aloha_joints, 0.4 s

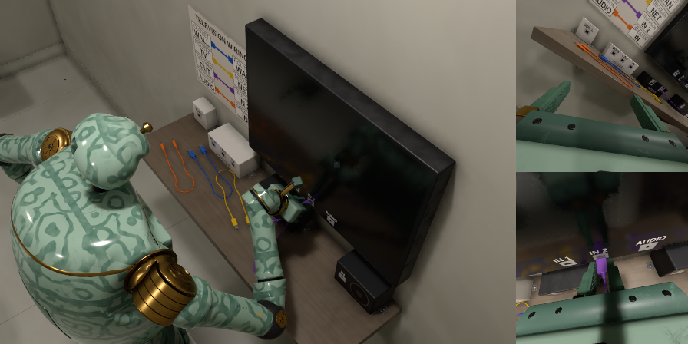R joints 43 19 -47 114 40 -111 -94, 554 -105 981, 76 1 -65, 1 -100 0, 19. L joints -44 58 -28 94 -95 -82 29, 214 418 798, 99 -10 -7, -6 -92 38, 110. Torso joints 338. Base. Camera -87 -771 2169, 39 53 -75, 80 -60 -1
[-0.774, 1.019, -0.487, 1.634, -1.660, -1.424, 0.506, 1.00, 0.759, 0.339, -0.819, 1.994, 0.691, -1.938, -1.646, 0.17, 0.338, 0.000, 0.000, 0.000]

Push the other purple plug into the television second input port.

[-0.768, 1.020, -0.489, 1.634, -1.659, -1.415, 0.503, 1.00, 0.791, 0.338, -0.830, 1.931, 0.668, -1.869, -1.673, 0.00, 0.338, 0.000, 0.000, 0.000]
